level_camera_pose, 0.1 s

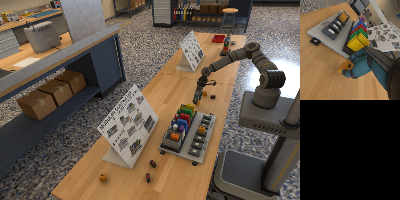R 281 836 1073, 0 100 0, -67 0 -75, 26, tips 13 20 104, 17 59 105, 3 59 105. Base. Camera 889, -4 60 80, 100 7 0
R570709518500600500433500425026t500500500i500500500m500500500 B500500500

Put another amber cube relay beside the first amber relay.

R565694514501600500422501438011t502525491i500482495m500491497
